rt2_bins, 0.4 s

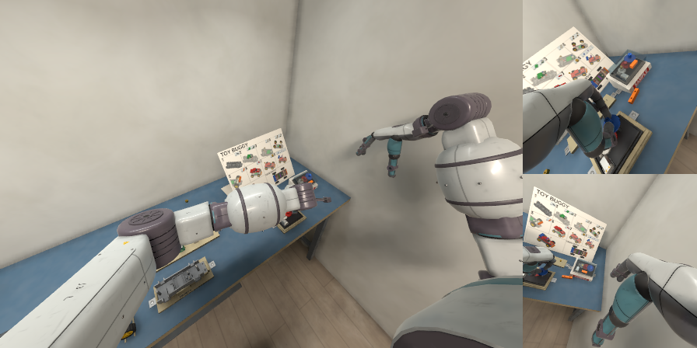R 522 -602 332, 0 0 -100, 100 0 0, 119, tips 21 -14 152, 30 130 154, 6 130 155. L 624 -342 62, 7 -2 -100, -98 20 -7, 0, tips 24 -42 133, 27 -70 135, 9 -55 79. Base. Camera 163 -28 708, 73 -25 -64, -33 -94 0

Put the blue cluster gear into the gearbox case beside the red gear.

0 128 128 128 128 128 128 0 128 128 128 128 128 128 128 128 128 129 128 121 128 128 128 255 128 128 128 128 128 128 128 128 128 128 128 128
